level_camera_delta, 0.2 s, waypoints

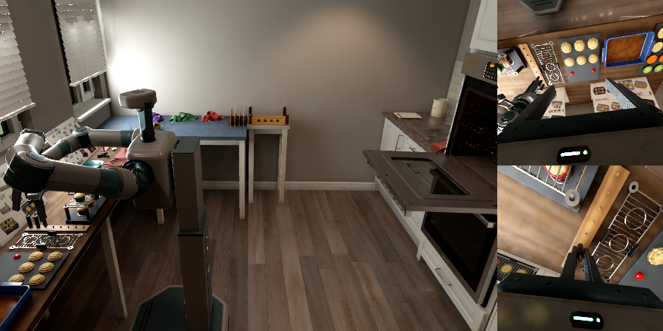R -1020 985 1498, 0 100 0, 31 0 -95, 17. L -863 701 1203, -33 94 0, 1 1 -100, 126. Base. Camera 1057, 0 42 91, 100 -1 0

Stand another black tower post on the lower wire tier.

R504463512500500500483 L500500500500500500500 B500500500
